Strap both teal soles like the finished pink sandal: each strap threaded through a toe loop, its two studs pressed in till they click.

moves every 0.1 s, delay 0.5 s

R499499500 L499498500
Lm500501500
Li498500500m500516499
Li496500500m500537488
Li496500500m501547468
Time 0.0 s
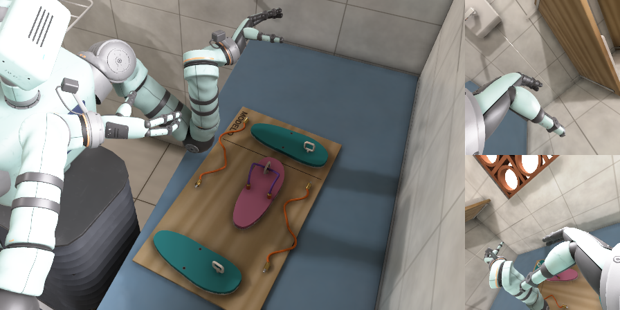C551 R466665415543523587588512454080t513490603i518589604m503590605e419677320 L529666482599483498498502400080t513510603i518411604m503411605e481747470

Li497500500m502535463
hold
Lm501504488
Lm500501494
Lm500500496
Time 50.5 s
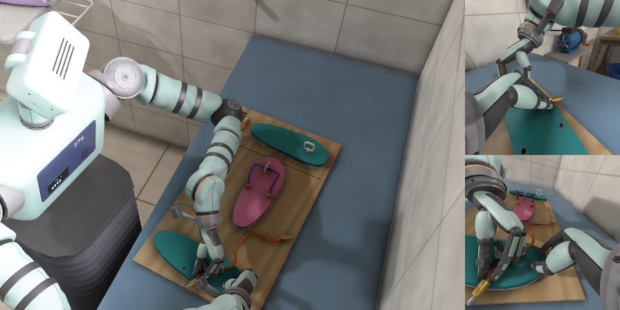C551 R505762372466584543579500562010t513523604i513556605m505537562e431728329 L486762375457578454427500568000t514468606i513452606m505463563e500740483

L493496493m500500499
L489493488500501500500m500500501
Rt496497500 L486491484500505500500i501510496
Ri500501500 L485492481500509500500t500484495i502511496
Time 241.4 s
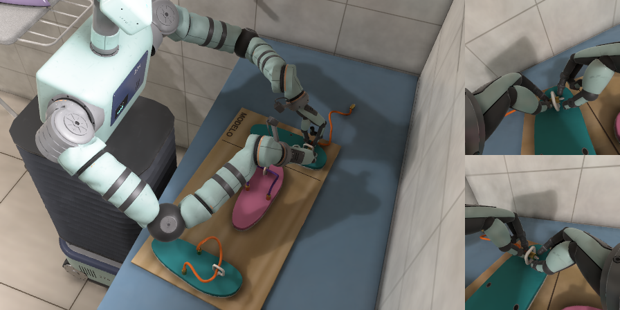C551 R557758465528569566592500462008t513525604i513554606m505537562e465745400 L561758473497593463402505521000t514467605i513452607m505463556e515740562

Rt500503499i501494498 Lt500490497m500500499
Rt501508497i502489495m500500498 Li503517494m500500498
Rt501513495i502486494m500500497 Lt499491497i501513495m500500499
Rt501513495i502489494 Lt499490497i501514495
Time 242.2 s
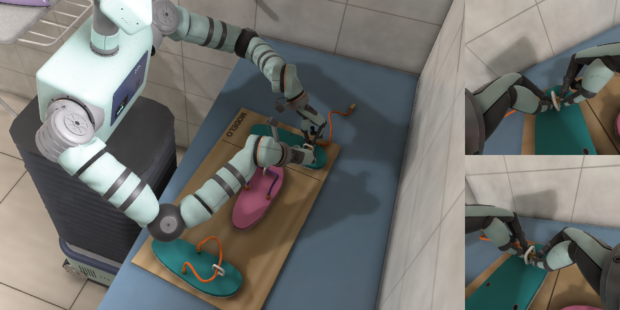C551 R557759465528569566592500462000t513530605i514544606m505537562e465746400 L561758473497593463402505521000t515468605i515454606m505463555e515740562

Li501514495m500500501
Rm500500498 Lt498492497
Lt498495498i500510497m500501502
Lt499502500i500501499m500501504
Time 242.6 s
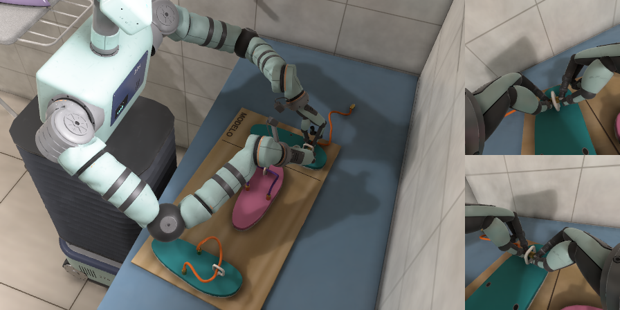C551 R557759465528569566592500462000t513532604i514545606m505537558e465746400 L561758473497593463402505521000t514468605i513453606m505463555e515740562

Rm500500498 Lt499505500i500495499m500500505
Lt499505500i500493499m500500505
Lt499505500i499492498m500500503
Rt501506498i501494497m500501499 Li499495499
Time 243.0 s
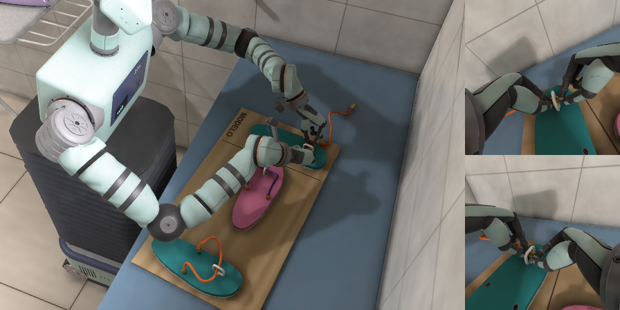C551 R557759465528569566592500462000t513532604i514544606m505537556e465746400 L561758473497593463402505521000t514468605i513453607m505463556e515740562

Rt502507498i502492497 Lt500501499i500499500
Rt502506498i501493497 Lt500499500i500501501
Rt502508497i501491496 Lt500499500
Rt502506498i501492497 Lt500501500i500499500
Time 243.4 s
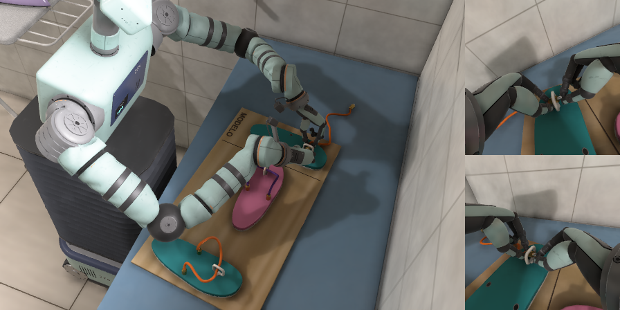C551 R557759465528569567592500462000t512535603i514541605m505537554e465746401 L561758473497593463402505521002t513472605i513451606m505463561e515740562

Rt502508497i502491496 L499496500
Rt502509497i502490496 L500494501
Rt502511496i501488495 L500491502499500500500t500501500
Rt502507498i500493497 L500487503497501501500
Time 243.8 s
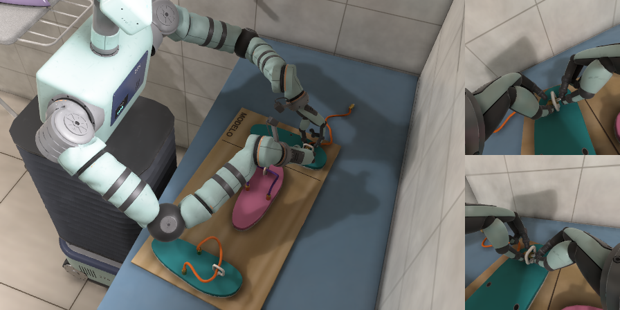C551 R557759465528569567592500462000t512535603i515542605m505538553e465746401 L561758473497593463402505521007t513475604i513447605m505464563e515740562

Rt501503499i498496498 L501484503495503503500
Rt501503499i497496498m500500501 L501484503493505504500t500501500i499498500
L501485503492506504500
R498498498t502506498i501493497 L500487502491506505500i500499500
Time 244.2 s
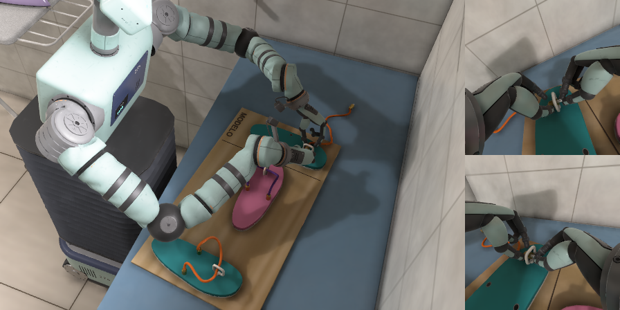C551 R557759465528569566592500462000t512534603i515541605m505538553e465746401 L561757473497593463402505521008t513475604i513446605m505464563e515739562

R496498496t502507498i501492497 L500489501493505504500
R495498495t502509497i501491496m500500499 L500492500495503502500
R495498493t502510497i502489496 L499495500497502501500
R495498493t502511496i502488495
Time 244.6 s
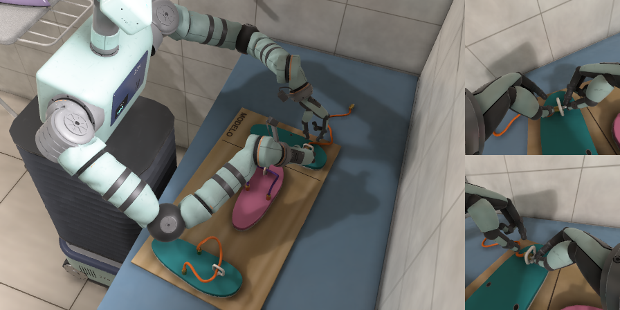C551 R557759465528569567592500462000t512534604i514542605m505538553e465746401 L562751475492590457403503525009t512476604i513446605m505464563e515737565

R495498492t503508497i502491496m500500499
R495497492t502501499i500498499
R495497493m500499502
R496498495i499498499m500499503
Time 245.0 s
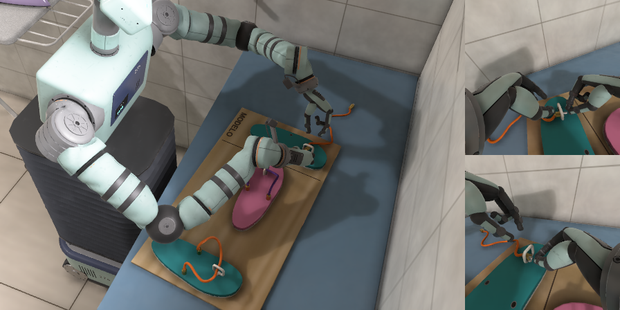C551 R556759464528569566592500462000t511534604i514542605m505538553e464746399 L562747475483584448405501532010t512476604i513445605m505464563e514737567

Rm500499504
hold
hold
R499493500t501502500m500500501 L500499500500502500500
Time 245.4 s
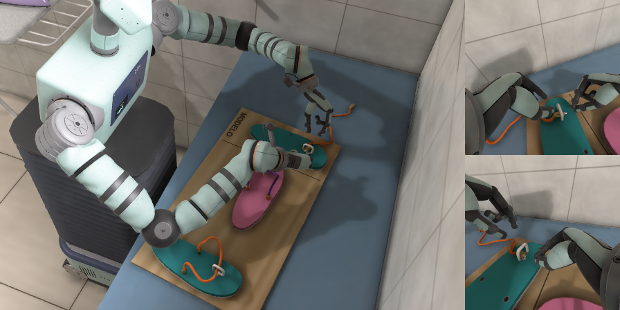C551 R554758460528569566592500462000t511534603i516542605m505538552e462746396 L562746475483584448406501533010t512477604i513445605m505464563e514737567

R499485500 L501499501500504499500
R498478500499499499500 L504500502500508498500
R496472502497498499500t501502499 L506501503500513497500
R495474504494496498500t501500499i500501500m500500501 L508501504499516497500
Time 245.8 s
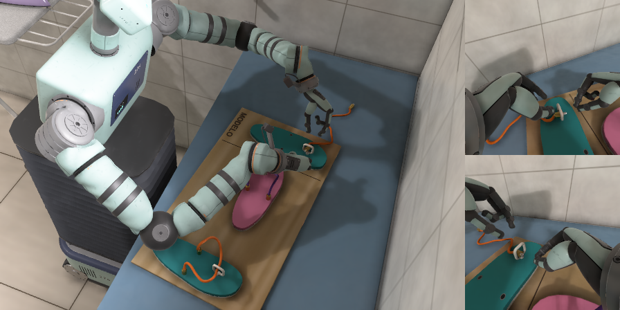C551 R553758459528569566592500462000t512533603i515542605m505537556e461746395 L562746475483584448406501533010t512477604i513445605m505464563e514737567

R494483507490493496500t501493500i499508501m500500503 L509502505499517497500
R493491508488492495500t501487501i499516501m500500505 L510502504499518497500
R491495509487491494500t500486501i498516500 L509502504499518496500
R491498509486490494500i499511500 L509502504500518496500
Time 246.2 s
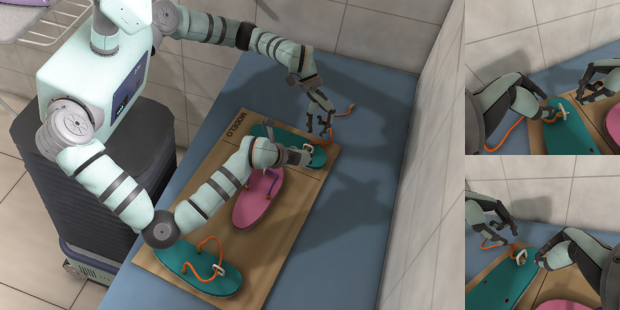C551 R553751459527570566593498463000t512533604i515542605m505537557e463744395 L564747476479584450409502542010t512477604i513445605m505464563e514737567

R490499510486490494500t500496500 L509502504500518496500
R490499510486490494500 L508502503499518496500
R491498510486490494500 L508502504500518496500
R491498509486490494500 L508502504500517497500
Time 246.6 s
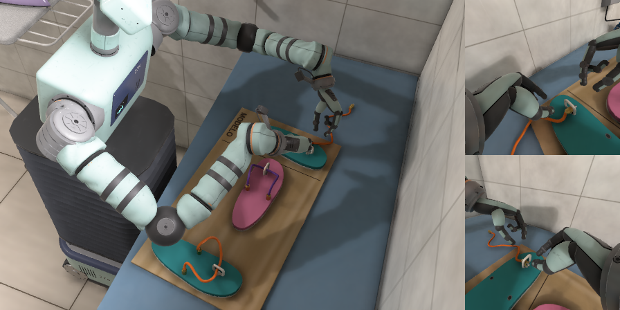C551 R551746462526578557596487474007t512525604i514553606m505537561e466738394 L568749478470584455424507565010t512477604i513445605m505464563e515736565

R490499509486490494500 L507504503500515497500
R490499510486490494500 L504507501500512497500
R491498510486490494500 L500510500500508498500
R490498510486490495500 L498510499
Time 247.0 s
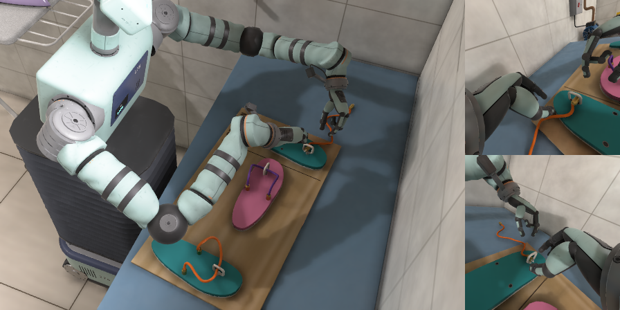C551 R547746466526587542596474493017t512519604i513560606m505537562e467736394 L572751480463586464446511583010t512477604i513445605m505464563e518735558

R490499510486490495500 L497507499
R490499510486490494500 L497504499
R490499510486490494500
R490499510486490494500e506489503
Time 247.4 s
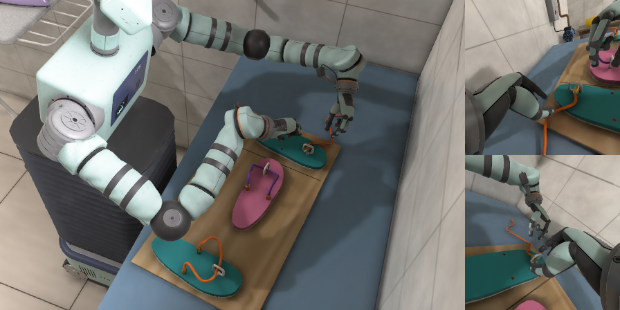C551 R543746470529592527593466514017t512519604i513560606m505537562e469732394 L575754481459587472465514593010t512477604i513445605m505464563e521730548

R490499510486490494500e506488503 L498498500
R490500509486490495500
R490499510486490495500
R490499510486490494500
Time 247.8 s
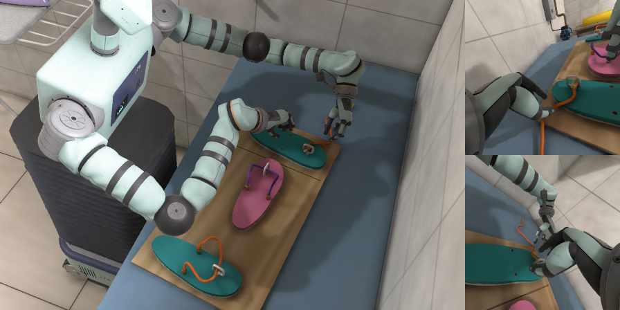C551 R540747474535593511586464536017t512519604i513560606m505537562e471729395 L575758481459587472466514593010t512477604i513445605m505464563e521731546

R490500509486490494500
R490500509487491494500
R490500510487491494500
R490499510486490494500
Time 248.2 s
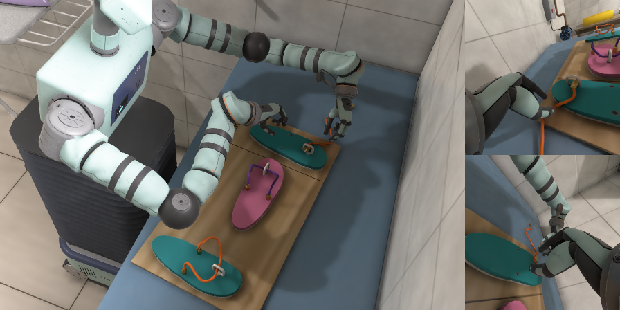C551 R536747478542591497575467557017t512519604i513560606m505537562e474724397 L575758481459587472466514593010t512477604i513445605m505464563e521731546

R490500509486490494500
R489500509486490494500
R489500509486490495500
R491502508487491495500
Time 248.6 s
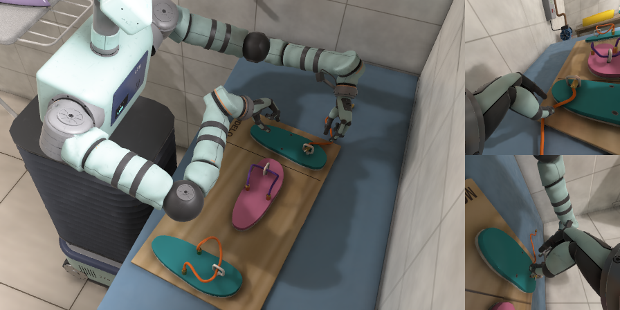C551 R532747482552584485563474573017t512519604i513560606m505537562e476721400 L575758481459587472466514593010t512477604i513445605m505464563e521731546

R493506507488492495500
R497514504490493496500
R502524500494496497500e500509503
R504528498497498499500
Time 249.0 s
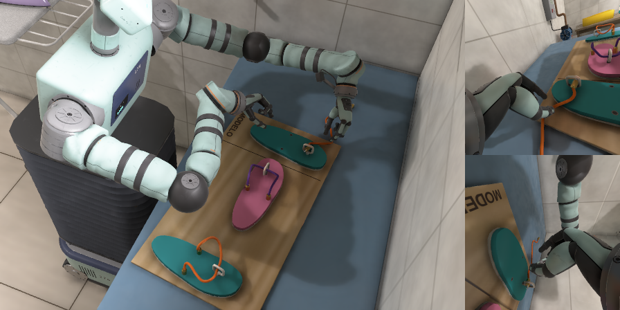C551 R529748486563574477548486587017t512519604i513560606m505537562e478717403 L575758481459587472466514593010t512477604i513445605m505464563e521731546

R504525498
R502517499
R499508499
R498503499
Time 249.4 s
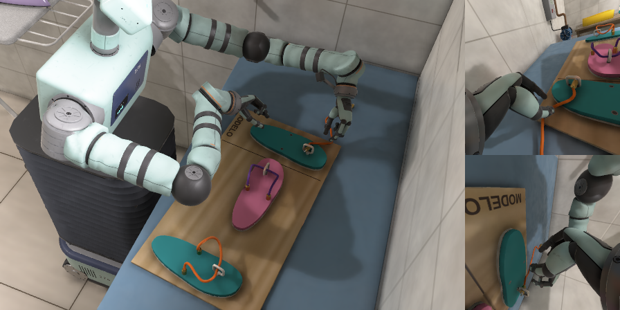C551 R527753489571565472537499593017t512519604i513560606m505537562e480716406 L575758481460587472466514593010t512477604i513445605m505464563e521731546

Ri501499500
hold
Rt502500501
hold
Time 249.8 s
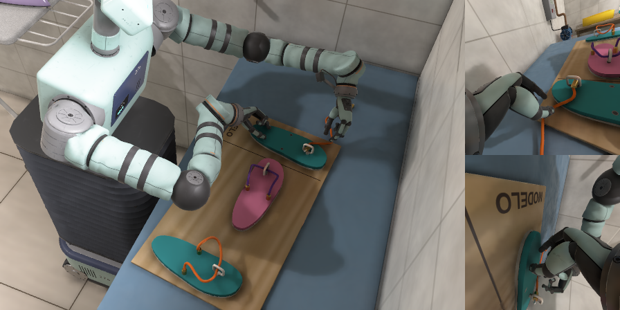C551 R529763488572564472536500593017t512519604i513560605m505537562e479721407 L575757481460587472466514593010t512477604i513445605m505464563e521731546

hold
hold
hold
L497501499
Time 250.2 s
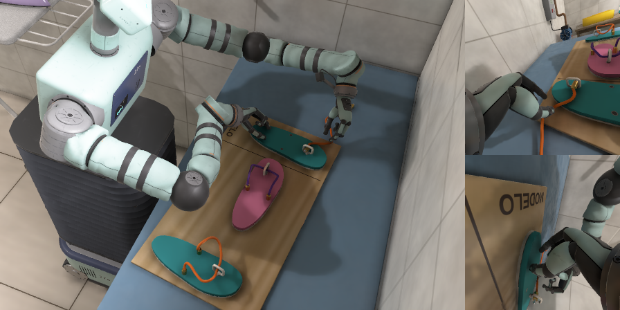C551 R529763488572564472536500593017t512519604i512560605m506537562e479722407 L575758481460587472466514593010t512477604i513445605m505464563e521731546

L496503499500501500500
Rt503500500 L495506498
L494509497
Rt503501499i501499499 L494510498501500499500
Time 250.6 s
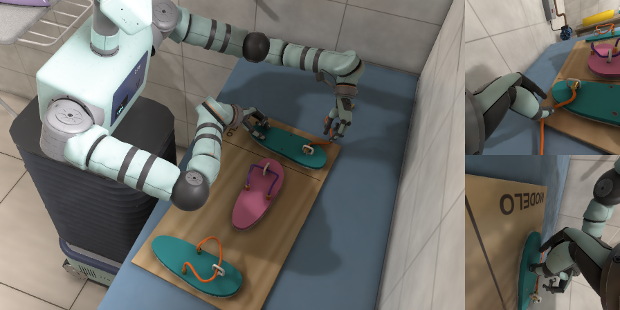C551 R529763488572564472536500593016t512519605i513560605m506537562e479722407 L575758481460587472466514593010t512477604i513445605m505464563e521731546

L495508498
L496505498
Rt502502500i500499500 L497502499
Rt501506499i500495499 L497500499
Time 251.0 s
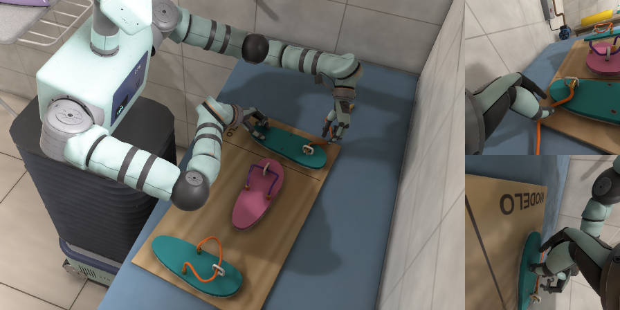C551 R529763488572564472536500593017t512519605i513560605m506537562e479722407 L574760480459587473467514593010t512477604i513445605m505464563e521733546

Rt501511498i501490498m500500497
Rt502514497i502488497
Ri502490498 L499498500t500497500i500502500
Rt501502500i501495500m500500497 Lt500495500i500504500
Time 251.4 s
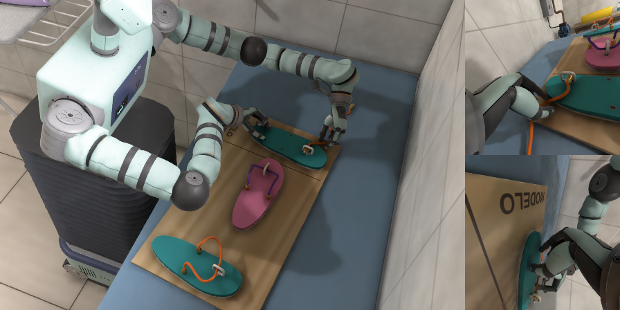C551 R529763488572564472536500593017t512519604i513560605m506537562e479722407 L572764480460588473467513593010t512477604i513445605m505464563e520735547

Rt500496501i500500501 Lt500495500i500504500
Rt500494502i500502501m500500497 Lt500495500i500505500
Rt500494502i500504501 Lt500496500i500505500
Rt500495501i500504501 Lt500496500i500505500
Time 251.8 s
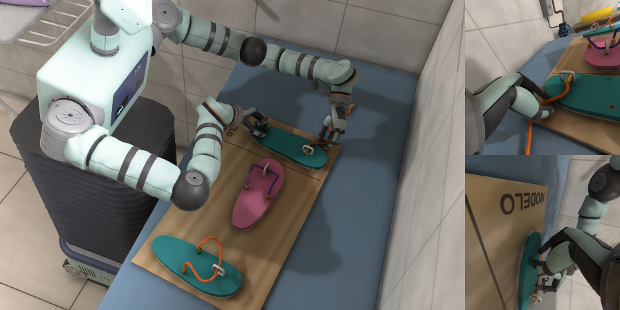C551 R529763488572564472536500593003t513529602i513553603m506537559e479722407 L572765480460588473467513593010t512476604i513445605m505464563e519736547

Rt500495501m500500501 Lt500495500i501505500
Ri499505501m500500502 Lt500495500i501505500
Rm500500503 Lt500494499i501506499
Rt501498500m500500503 Lt500492499i501508498
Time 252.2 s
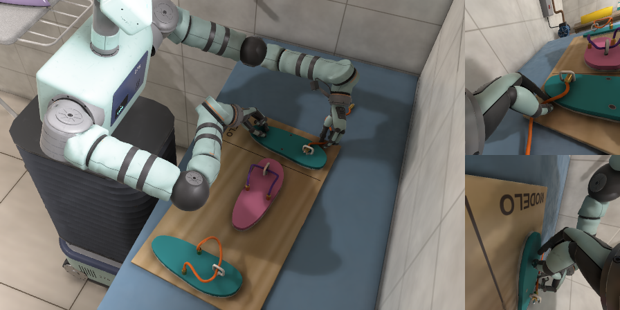C551 R529763488572564472536500593004t513527603i513552604m506537556e479722407 L572764480460588473467513593001t513471605i513450605m505464563e519736547

Rt501497500i500504501 Lt500493499i500504499
Rm500500502 Lt501489496i502511496m500500499
Lt502482493i504519493m500500497
Lt502478491i504523490
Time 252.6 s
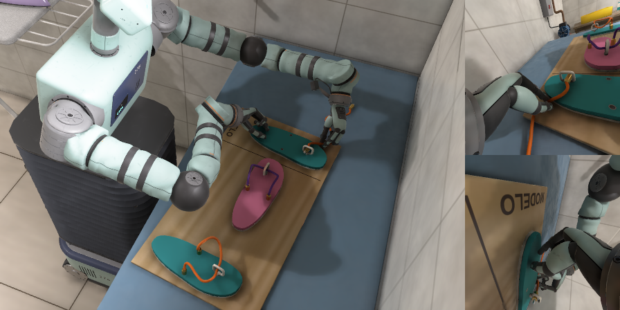C551 R529763488572564472536500593009t512523604i513554604m506537557e479722407 L572764480460588473467513593000t513469605i514453606m505464563e519736547

Lm500500497
Lm500500497
Rm500500501
Lm500500497
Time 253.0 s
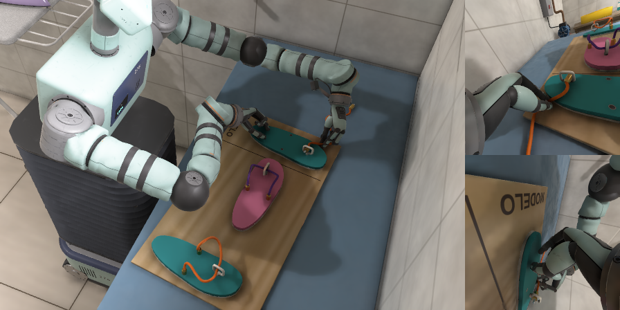C551 R529763488572564472536500593011t512521604i513555605m506536560e479722407 L572764480460588473467513593000t513468606i513454606m505464562e519736547

hold
Lm500500497
hold
Lm500500498
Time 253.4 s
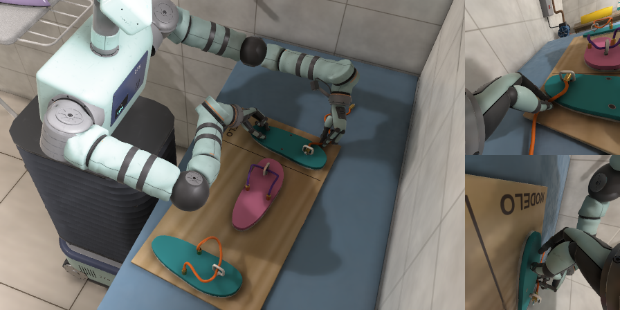C551 R529763488572564472536500593012t512521604i513555605m506536560e479722407 L572764480460588473467513594000t513468606i514455606m505463558e519736547

L498498498m500499498
hold
hold
hold
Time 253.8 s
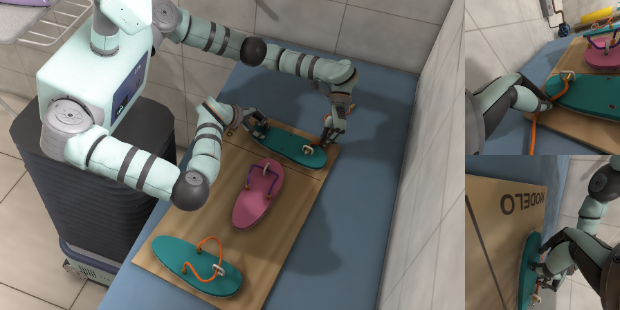C551 R529763488572564472536500593012t512521604i513555605m506536561e479722407 L572764480460588473467513594000t513468606i514455606m505463555e519736547

R499501499 L498497499501500499500
L496495498502499498500
R499502499 L494494497504496498500
L493493496504493498500
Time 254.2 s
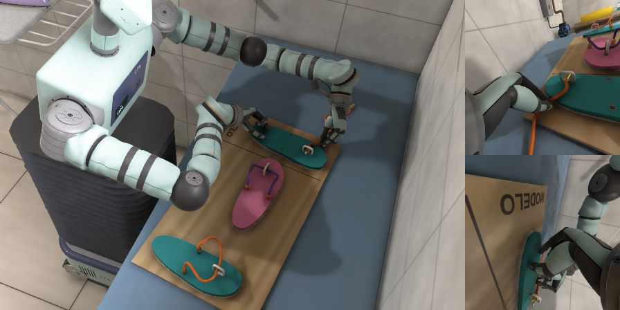C551 R529763488572564472536500593012t512521604i513555605m506536561e479722407 L572764479460588473467513594000t513468606i514455606m505462553e519736547

L492493494503490498500
L491493493503486497500
L490494494502484497500
L490495495501483497500
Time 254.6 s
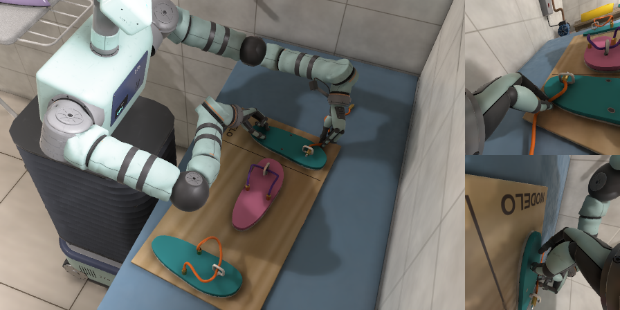C551 R529763488572564472536500593012t512521604i513556605m506536561e479722407 L571763479462589475466512593000t513468606i514455606m505462553e519736547

L490495496501483497500
L489495497501484497500
L489495496501485497500
L489495495501488498500
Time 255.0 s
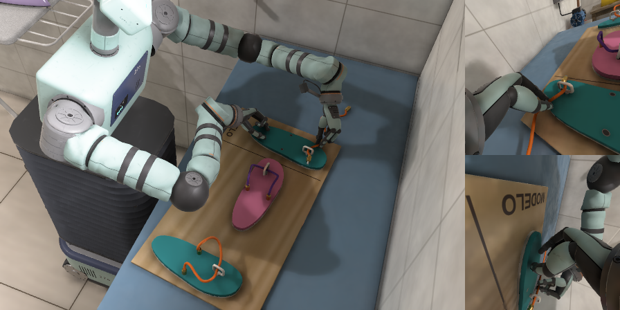C551 R529764488572564472536500593012t512521604i512556605m506536561e479722407 L568761476470592474450508586000t513468606i514455606m505462553e517738554

L492496496501492498500
L495496497501495499500
L497497498
L498498499501499500500
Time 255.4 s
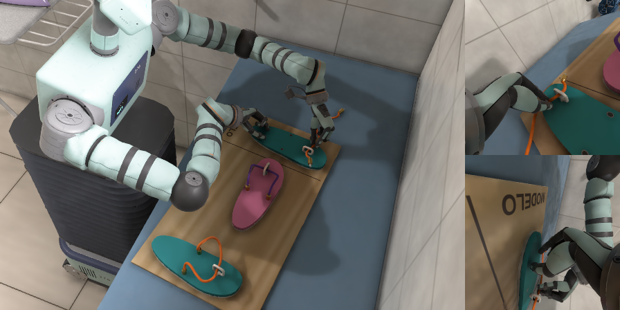C551 R529764488572564472536500593012t512521604i512556605m506536561e479722407 L564760474482594469430510571000t513468606i514455606m505462553e515740562

hold
hold
hold
hold
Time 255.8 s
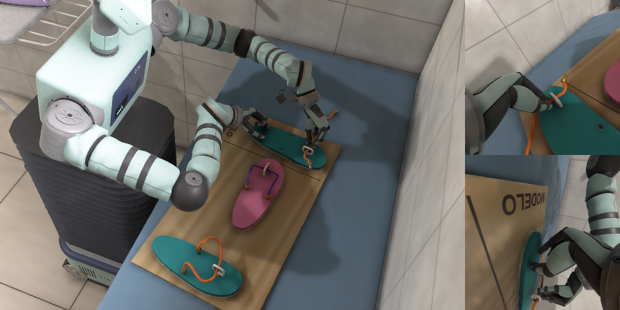C551 R529764488572564472536500593012t512521604i512556605m506536561e479722407 L562758473488594469423511563000t513468606i514455606m505462553e514741563

Lt501485494i502515494m500500502
Lt500497498i500502498m500500505
Lt500506499i499493499m500502507
Lt500507499i499491499m500501507
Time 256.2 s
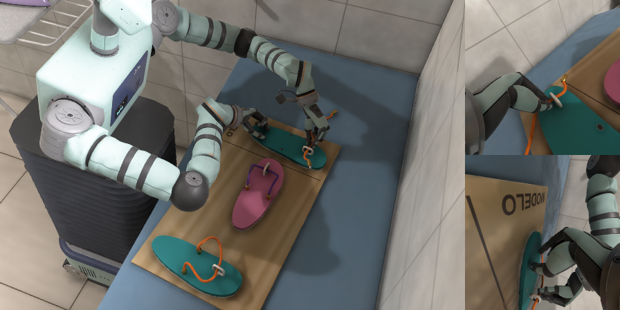C551 R529764488572564472536500593012t512521604i512556605m506536561e479722407 L562758473488595470422510562000t513468606i514455606m505462553e514740563

Lt500508499i499492499
Lt500504500i499496500
Li500499500m500500501
hold
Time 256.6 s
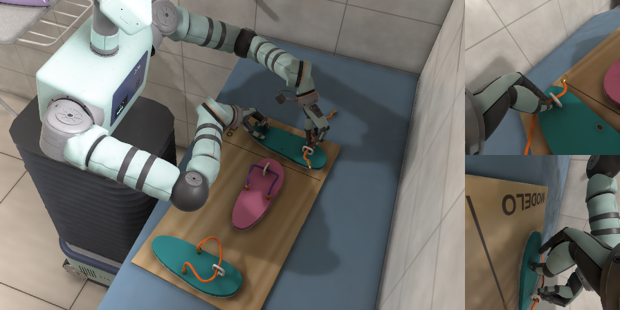C551 R529764488572564472536500593012t512521604i512556605m506536561e479722407 L561758473488595470422510562000t513468605i513454606m505463556e514740563

hold
Lt500501500i500499500
L500496501
L500493501
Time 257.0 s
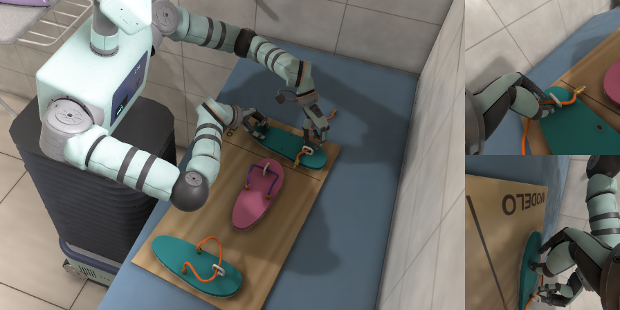C551 R529764488572564472536500593012t512521604i512556605m506536561e479722407 L561758473488595470422510562008t512476604i513446605m505464562e514740563

L500489501499499500500t500501500
L500486502499498500500
L499485501498495501500
L499486500497491503500
L499489499495488504500
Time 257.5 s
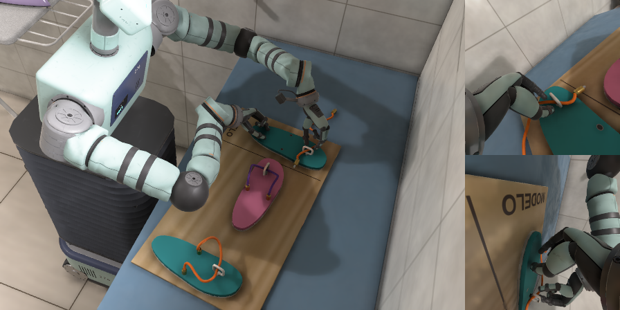C551 R529764488572564472536500593012t512521604i512556605m506536561e479722407 L562758473488595470422510562009t513476604i513445605m505464562e514740563

L498491498494486504500
L496494498494485504500
L495496497494485504500e496509495
L493497495494485504500
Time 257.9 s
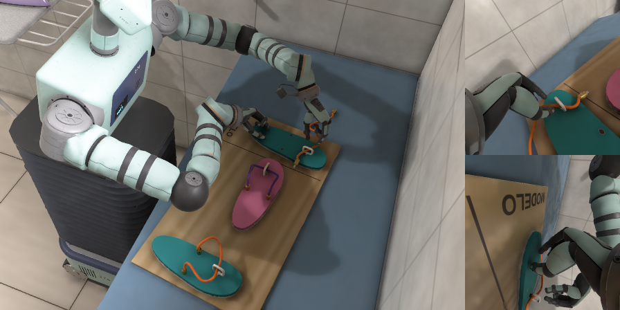C551 R529764488572564472536500593012t512521604i512556605m506536561e479722407 L562753474489594467420511559010t512477604i513445605m505464562e515738564

L491499494495485504500
L491501495495485504500
L492501495494485504500
L492501495494486504500
